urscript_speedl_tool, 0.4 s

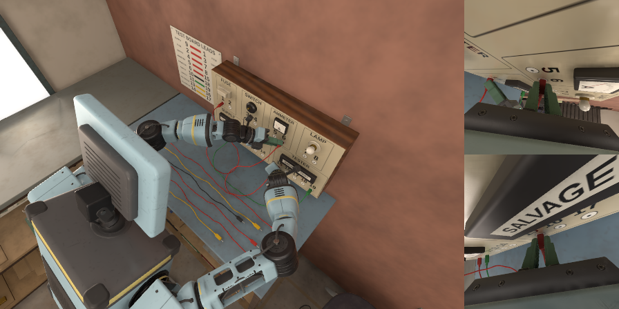R 205 997 647, 14 67 73, 64 50 -58, 12. L 189 824 662, 92 39 2, 37 -86 -35, 12. Base. Camera 1099, 0 81 59, 100 0 0

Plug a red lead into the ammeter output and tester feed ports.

speedl(in_tool([-0.019, 0.000, -0.017, -0.01, 0.01, -0.01]), a=5) # right
rq_move(197) # right
speedl(in_tool([-0.015, 0.000, -0.013, -0.01, -0.01, 0.00]), a=5) # left
rq_move(197) # left
set_base([0.002, 0.000, 0.001])
